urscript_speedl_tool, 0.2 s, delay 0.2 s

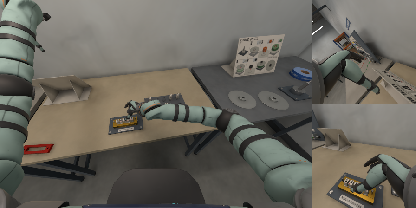R -162 455 318, -69 71 -13, -19 -1 98, 46, tips 13 0 105, 13 79 106, 5 37 62. L -579 194 507, -30 94 19, 95 31 -6, 81, tips 13 10 103, 18 -89 104, 3 -89 105. Base. Head 0 47. Camera 1428, 0 77 64, 100 1 0

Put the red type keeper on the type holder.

speedl(in_tool([0.007, 0.003, 0.010, 0.00, -0.02, 0.00]), a=5) # right
rq_move(110) # right
set_thumb([0.000, 0.000, 0.000]) # right
set_index([0.000, 0.000, 0.000]) # right
set_middle([0.000, 0.000, 0.000]) # right
speedl(in_tool([-0.001, -0.013, 0.012, -0.01, 0.00, 0.00]), a=5) # left
rq_move(0) # left
set_thumb([0.000, 0.000, 0.000]) # left
set_index([0.000, 0.000, 0.000]) # left
set_middle([0.000, 0.000, 0.000]) # left
set_base([-0.017, 0.223, 0.50])
set_head([0.00, 0.00])
